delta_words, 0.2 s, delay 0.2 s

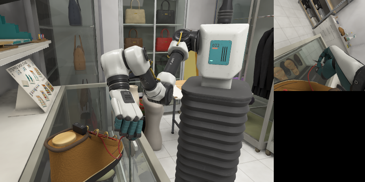R -32 289 452, -21 97 -8, 59 6 -81, 0, tips 18 38 106, 20 53 108, 7 44 68, -10 41 60, -22 40 55. Base. Camera 446, 0 31 95, 100 0 0

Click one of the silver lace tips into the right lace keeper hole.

R left 57 up 53 near 4 tipnear 10 cw 9 tipleft 23 open 1t503515491i502486489m500501499r499501499l500500501 B500500500
